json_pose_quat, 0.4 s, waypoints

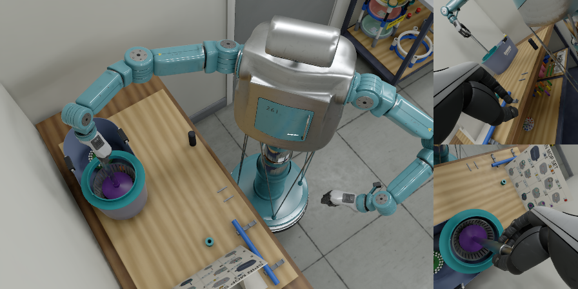R 458 -560 455, -12 -45 -88, 35 81 -46, 20, tips 15 29 123, 21 65 125, 4 64 124. L 300 241 208, 1 -34 -94, -7 94 -34, 2, tips 15 -34 124, 16 -59 125, 6 -44 74. Base. Camera 956 50 1775, -43 -16 -89, -31 95 -2
{"right": {"position": [0.458, -0.560, 0.455], "rotation": [0.013, -0.189, -0.952, 0.240], "gripper": 0.020, "thumb": [0.015, 0.029, 0.123], "index": [0.021, 0.065, 0.125], "middle": [0.004, 0.064, 0.124]}, "left": {"position": [0.300, 0.241, 0.208], "rotation": [0.001, -0.036, 0.985, -0.171], "gripper": 0.002, "thumb": [0.015, -0.034, 0.124], "index": [0.016, -0.059, 0.125], "middle": [0.006, -0.044, 0.074]}, "base": [0.000, 0.000, 0.000]}

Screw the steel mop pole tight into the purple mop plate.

{"right": {"position": [0.459, -0.562, 0.452], "rotation": [0.109, -0.550, -0.799, 0.218], "gripper": 0.006, "thumb": [0.017, 0.049, 0.118], "index": [0.020, 0.049, 0.120], "middle": [0.004, 0.060, 0.123]}, "left": {"rotation": [0.003, -0.037, 0.985, -0.171], "gripper": 0.001, "thumb": [0.015, -0.035, 0.124], "index": [0.015, -0.059, 0.125]}}
